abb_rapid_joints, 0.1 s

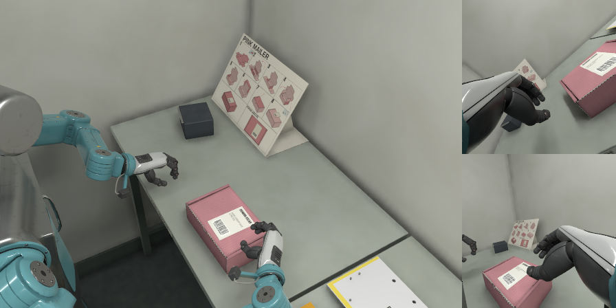R joints 36 40 -15 85 109 -58 -13, 556 -206 176, -5 85 -53, 88 29 37, 31, tips 15 24 124, 21 69 126, 4 70 126. L joints 60 34 -75 135 -1 -103 79, 473 112 142, 41 3 -91, -91 -6 -41, 20, tips 15 -29 124, 21 -64 125, 4 -65 125. Torso joints 294. Base. Camera 180 -758 1037, 37 65 -66, 87 -50 0
T_ROB_R: MoveAbsJ [36.4,39.5,-14.6,84.7,109.0,-57.8,-13.0], vmax, fine, tool0;
T_ROB_R: g_MoveTo 30.7;
T_ROB_R: Set_thumb [14.8,23.8,124.4];
T_ROB_R: Set_index [21.2,69.5,125.7];
T_ROB_R: Set_middle [3.6,69.5,125.6];
T_ROB_L: MoveAbsJ [60.3,34.4,-75.2,134.6,-1.0,-102.8,79.5], vmax, fine, tool0;
T_ROB_L: g_MoveTo 20.3;
T_ROB_L: Set_thumb [15.3,-28.9,124.1];
T_ROB_L: Set_index [21.2,-64.0,125.0];
T_ROB_L: Set_middle [4.4,-64.5,125.2];
Set_torso [294.2];
Set_base [0.0,0.0,0.0];

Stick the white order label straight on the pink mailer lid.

T_ROB_R: MoveAbsJ [37.7,42.7,-13.6,82.2,112.9,-60.9,-14.5], vmax, fine, tool0;
T_ROB_R: Set_thumb [14.8,23.7,124.7];
T_ROB_R: Set_index [20.8,69.2,125.3];
T_ROB_R: Set_middle [4.1,69.2,125.3];
T_ROB_L: MoveAbsJ [60.2,34.4,-75.3,134.4,-1.1,-102.6,79.5], vmax, fine, tool0;
T_ROB_L: Set_thumb [15.1,-28.9,124.1];
T_ROB_L: Set_index [21.2,-63.5,124.7];
T_ROB_L: Set_middle [4.4,-64.4,125.1];
